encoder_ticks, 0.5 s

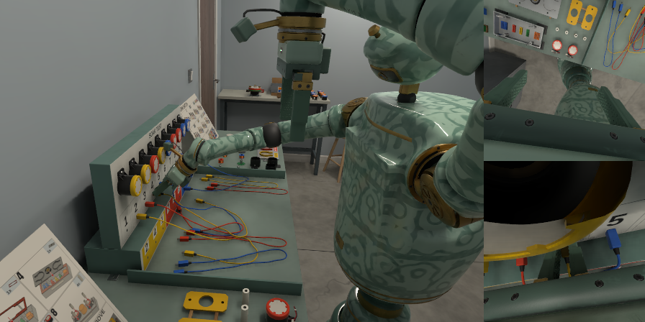R joints 70 33 -70 79 52 -72 75, 691 -223 125, 71 -4 -70, -6 -100 0, 14. L joints 159 43 -112 102 -91 132 -172, 349 220 491, 0 0 -100, 0 -100 0, 110. Torso joints 361. Base. Camera 432 711 620, -1 -93 -38, -100 0 4
2845,2419,1252,2944,2641,1233,2900,14,3853,2540,777,3204,1014,3555,86,110,361,0,0,2048

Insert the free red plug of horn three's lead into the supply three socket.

2830,2470,1263,3073,2658,1147,2973,16,3853,2540,777,3205,1014,3555,87,110,361,0,0,2048
